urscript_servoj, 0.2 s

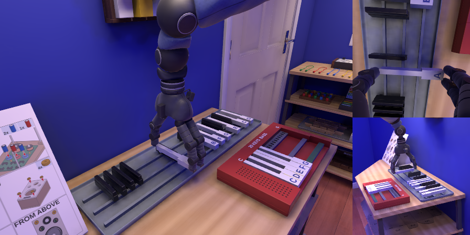R joints 112 14 -120 87 -66 22 -21, 847 -8 74, 1 1 -100, -100 -5 -1, 139, tips 0 -81 177, 15 81 178, -15 80 178. Torso joints 577. Base. Camera 442 356 438, 66 -61 -43, -69 -72 -3
servoj([1.9572, 0.2430, -2.0999, 1.5219, -1.1471, 0.3810, -0.3603])
rq_move(22)
set_thumb([0.000, -0.081, 0.177])
set_index([0.015, 0.081, 0.178])
set_middle([-0.015, 0.080, 0.178])
set_torso([0.577])
set_base([0.000, 0.000, 0.0000])

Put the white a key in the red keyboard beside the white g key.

servoj([1.9865, 0.3216, -2.0780, 1.6572, -1.1632, 0.3530, -0.3150])
rq_move(47)
set_thumb([0.000, -0.071, 0.179])
set_index([0.015, 0.073, 0.180])
set_middle([-0.015, 0.072, 0.180])
